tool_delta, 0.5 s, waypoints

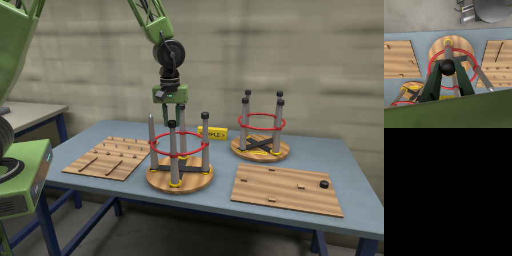R -74 331 846, 0 100 0, -100 0 6, 29. Base. Camera 584, -1 37 93, 100 2 0

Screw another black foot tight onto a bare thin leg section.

R498500500500500592492 B500500500
